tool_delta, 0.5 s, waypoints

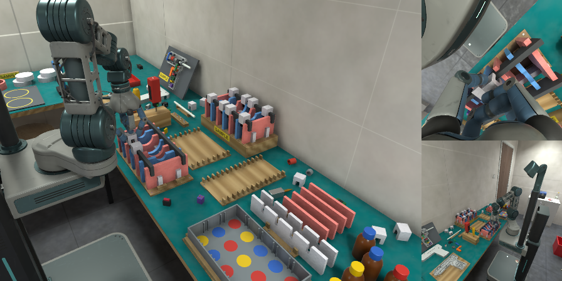R -277 561 942, 7 99 -9, 83 -1 56, 31, tips 0 -23 158, -13 0 132, 0 27 158, 23 0 98. Base. Camera 699, 0 53 85, 100 -1 0

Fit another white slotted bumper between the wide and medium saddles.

R503500520501500501499t500500500i497500498m500499499r501500501 B500500500
